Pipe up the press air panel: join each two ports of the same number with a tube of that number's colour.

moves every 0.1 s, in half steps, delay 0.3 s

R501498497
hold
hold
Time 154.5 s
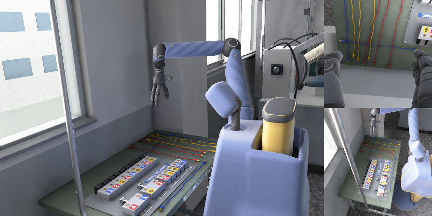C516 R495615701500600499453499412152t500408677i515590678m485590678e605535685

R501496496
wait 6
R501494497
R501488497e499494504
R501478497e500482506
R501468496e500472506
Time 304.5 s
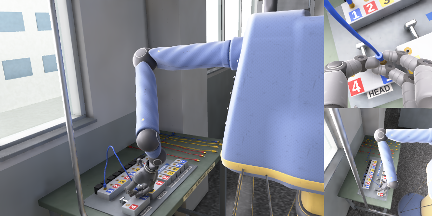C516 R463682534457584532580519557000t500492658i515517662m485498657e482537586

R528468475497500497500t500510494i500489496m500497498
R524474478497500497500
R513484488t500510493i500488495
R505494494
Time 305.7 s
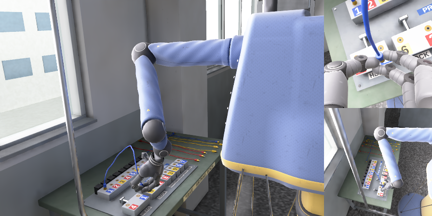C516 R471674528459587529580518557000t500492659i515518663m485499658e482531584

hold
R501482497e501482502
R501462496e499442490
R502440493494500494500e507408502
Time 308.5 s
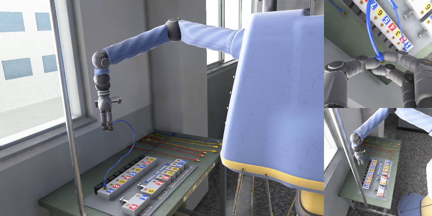C516 R424625598501600499505499400000t500492659i515517662m485498657e522506637

R501536550502566508500
R506542546502566508500
R511542543502566508500
R513544542502566508500
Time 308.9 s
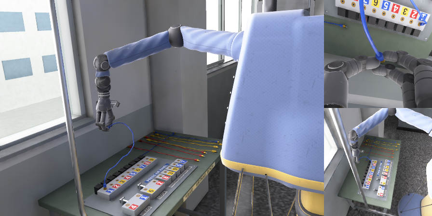C516 R421632612496600500454498411000t500492659i515517662m485498657e526515642

R515544541504566507500e523542520
R515544541506568506500e514536512
R513542542506568506500
R512542540506566506500
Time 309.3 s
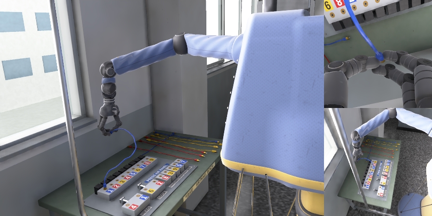C516 R423642623492600504416495445000t500492659i515517662m485498657e531525647

R515544541508568504500
R515544541508568504500e489540493
R512542538509566503500e486538488
R514544538509566501500e478540482
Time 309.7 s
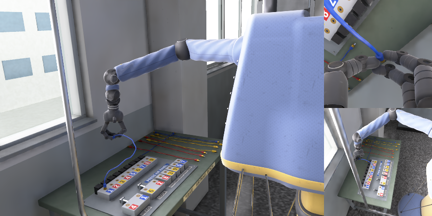C516 R426653633492599513400493495000t500492659i515517662m485498657e533534648

R513548536511564501500
R512560532516556499500
R512578524522546497500e442538449
R505584511529528497500e433534439
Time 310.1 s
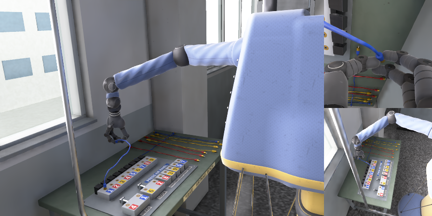C516 R428663643500598522411490544000t500492659i515517662m485498657e529542645

R500582500530510495500e436550434
R501578497525502494500e447560437
R501566497522498497500e458554446
R503546497514498498500
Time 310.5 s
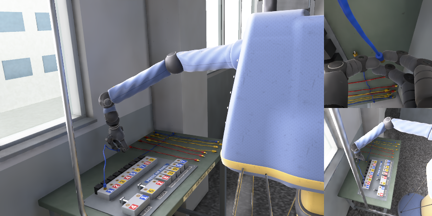C516 R430682647509592538423482561000t500492659i515517662m485498657e517551634

R503528495
R501512496t500520484i500479489m500488492
Rt500517487i500481491m500491494
Rt500514490i500484493m500493496
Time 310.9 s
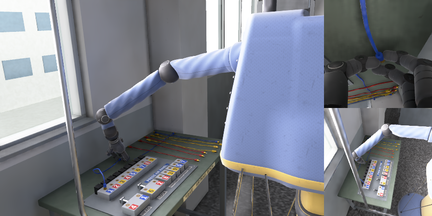C516 R430694647511588547423478559000t500492659i515517662m485498657e511559626

Rt500516488i500482492m500492494
Rt500518486i500480491m500490493
Rt500519486m500489492
Rt500509494i500491496m500495497
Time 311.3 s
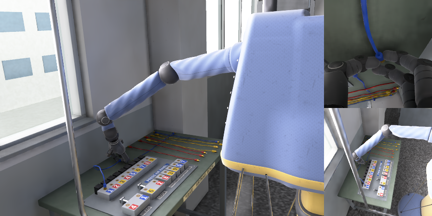C516 R430694647510588547423477559000t500492659i515517662m485498657e511559626

Rt500499500i500500501m500501500
Rt500498500i500501500m500502500
Rt500497500i500503500m500503500
Rt500496500i500504500m500504500
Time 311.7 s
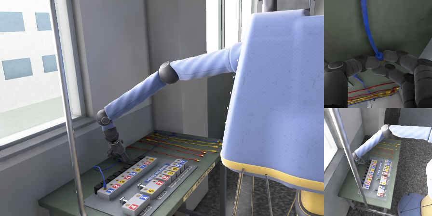C516 R430694647510588547423477559000t500491659i515518662m485499658e511559626

Rt500490500i500509499m500516501
Rt500489501i500510498m500519502
Rt500492500i500509498m500516502
R501496497i500500499
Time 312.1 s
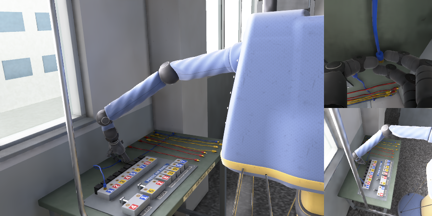C516 R430694647510588547423477559005t500486659i515522662m485504658e511560626

Rt500497500i500494500m500504501
Ri500492500
Ri500494500
hold
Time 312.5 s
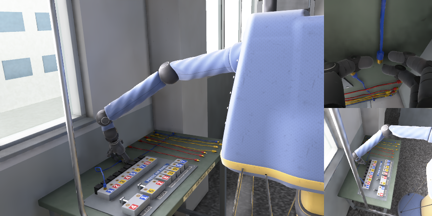C516 R430694647511588547422478559022t500479658i515527660m485520660e511560626

R501496497
R501486497
R501472497
R501464497
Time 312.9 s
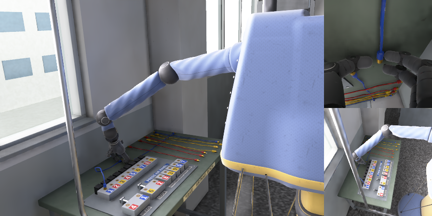C516 R430694647511588547422478559020t500478658i515521660m485520660e511559626

R501464497t500501500
R501474497
hold
hold
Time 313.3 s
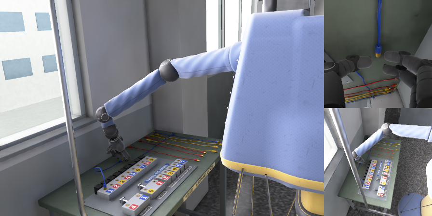C516 R430688647510588547422477559021t500477659i515521660m485520660e512556628

R501494497507500496500
R501492496514500491500
hold
hold
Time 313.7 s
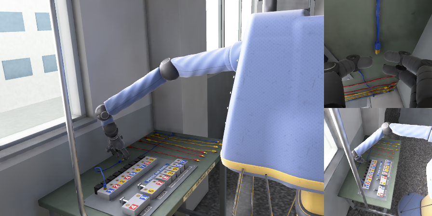C516 R430687647511587549422477558020t500478659i515521660m485520660e511555627

R502496499502500499500
hold
R501498497500502500500
R501502497500510500500
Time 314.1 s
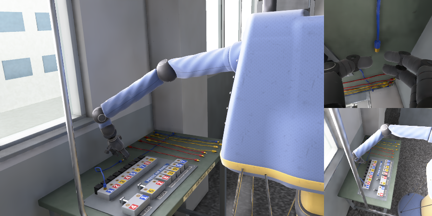C516 R430686647514584553421477557020t500478659i515521660m485520660e508556624

R499506496500520500500
R499510496502526499500
R499512498502530499500
R499510496500530500500e461536437
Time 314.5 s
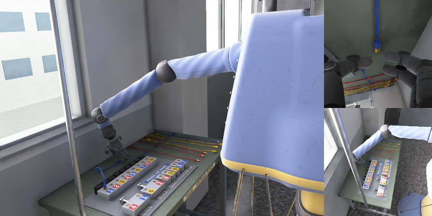C516 R430687647518584551426477563020t500478659i515521660m485520660e506559621

R501510496500530500500e460532431
R499510496503528501500e460534425
R499512498502522499500e462538420
R501514497500512500500
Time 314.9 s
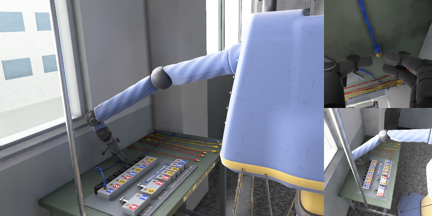C516 R430691647530584545443478579020t500478659i515521660m485520660e499565609

R501514497
R503506497
R503502497503500501500
Rt500499501
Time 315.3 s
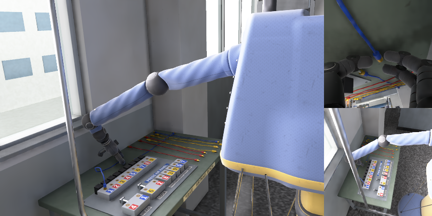C516 R430694647535584542452478585019t500479658i515521660m485520660e495570600

hold
Rt500503501i500496500m500496500
Rt500504501i500495500m500495500
Ri500495500
Rt500504500i500495500m500495500
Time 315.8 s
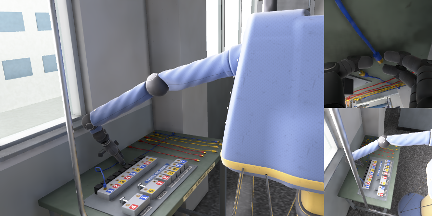C516 R430695647534584542452477585019t500479658i515521660m485520660e495570600

Ri500495500m500495500
Rt500503500m500495500
Rt500504500i500496501m500495500
Rt500504500i500496501m500495500
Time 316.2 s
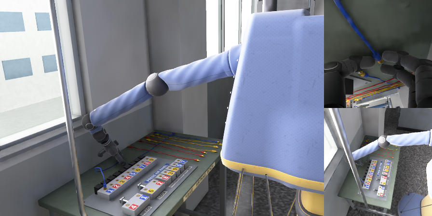C516 R429695647534584542452477585009t500484659i515517660m485514660e495570600

Rt500501500i500500501m500496500
Rt500507495i500494497m500495497
R505502496t500514489i500487493m500490493
Rt500520484i500481489m500486489
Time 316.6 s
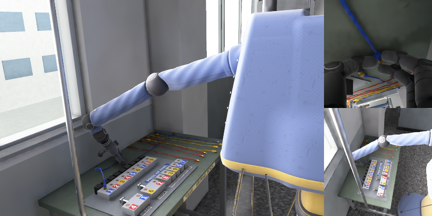C516 R429694647534584543453476585003t500487659i515515660m485508660e495569600

Rt500518486m500490493
Rt500518488i500479490m500490495
hold
hold
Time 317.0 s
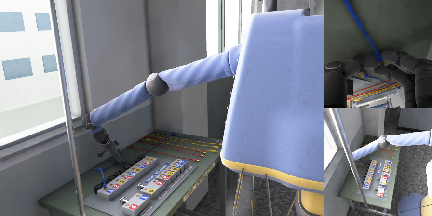C516 R429695647534584543453476585000t500490656i515516659m485501655e495570600

Rt500518488i500477489m500490494
hold
hold
R505492494497498499500t500516490i500480491m500492495
